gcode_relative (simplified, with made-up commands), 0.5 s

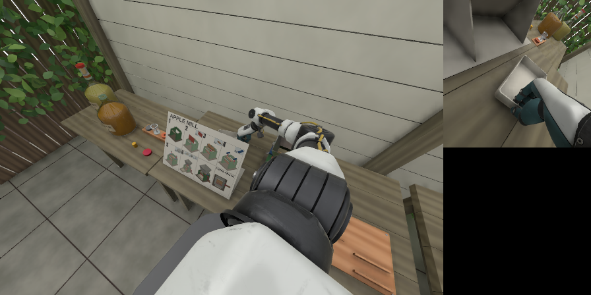R 310 -605 792, -9 -5 -99, 88 46 -10, 0, tips 15 41 123, 21 52 125, 2 52 124, -12 51 121, -27 49 109. Base. Head -50 51. Camera 44 -65 1495, 39 -48 -79, -77 -64 1

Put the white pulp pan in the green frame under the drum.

G91 G1 X-0.3 Y0.0 Z34.3 A4.9 B-11.5 C-0.3 S0.0
M100 (thumb) -1.1 -1.1 1.0
M100 (index) -0.2 -1.1 -0.7
M100 (ring) -0.4 -1.1 -0.7
M100 (little) -1.7 0.8 0.3
